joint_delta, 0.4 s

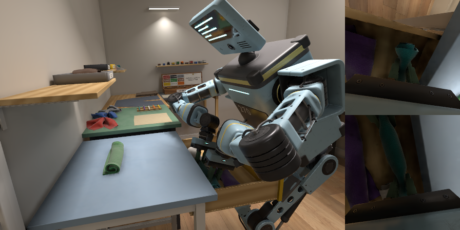R joints 104 21 -106 129 -144 78 23, 363 4 704, 35 27 -90, 93 0 36, 17. L joints 109 39 -112 141 38 -85 20, 356 137 704, 36 -4 -93, 93 1 36, 18. Torso joints 312. Base. Camera 614 795 1162, -17 -95 -25, -98 19 -5

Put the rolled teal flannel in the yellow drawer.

R497497498496493501501499 L496502496499488501500498
